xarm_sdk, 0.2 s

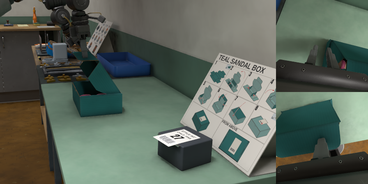R 498 24 239, 10 -1 -99, -9 -100 1, 0. L 574 242 205, 58 -5 -81, -9 -100 1, 26. Base. Camera 151 -1279 463, 39 88 -27, 91 -40 1
right.set_servo_cartesian([497.9, 24.4, 238.7, 179.7, -5.7, -4.9])
right.set_gripper_position(0)
left.set_servo_cartesian([574.0, 241.6, 204.9, 179.6, -35.8, -4.8])
left.set_gripper_position(199)
base.move(0.0, 0.0, 0.0)

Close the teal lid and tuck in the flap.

right.set_servo_cartesian([480.1, 21.2, 209.6, 180.0, -9.7, -5.0])
left.set_servo_cartesian([623.0, 206.6, 193.7, 180.1, -29.6, -5.0])
left.set_gripper_position(508)
